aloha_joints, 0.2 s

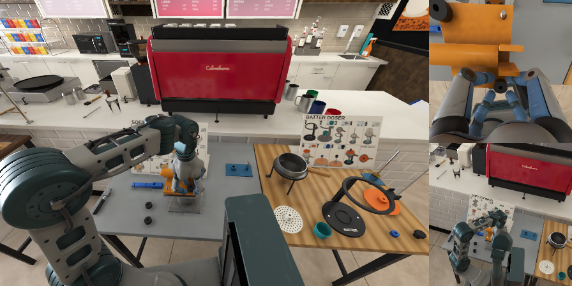R joints 24 110 6 102 0 73 99, -32 -312 197, 0 1 -100, -59 81 0, 39, tips 0 -29 157, 29 0 157, 0 29 157, -29 0 157. Torso joints 561. Base. Head -98 39. Camera -71 78 723, -10 -77 -64, -99 13 0
[0.427, 1.928, 0.099, 1.774, 0.005, 1.274, 1.727, 0.24, 0.000, -0.029, 0.157, 0.029, 0.000, 0.157, 0.000, 0.029, 0.157, -0.029, 0.000, 0.157, 0.561, 0.000, 0.000, 0.000, -1.704, 0.689]

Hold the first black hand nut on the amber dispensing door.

[0.426, 1.927, 0.099, 1.774, 0.006, 1.275, 1.725, 0.14, 0.000, -0.018, 0.157, 0.018, 0.000, 0.157, 0.000, 0.018, 0.157, -0.018, 0.000, 0.157, 0.561, 0.000, 0.000, 0.000, -1.703, 0.689]
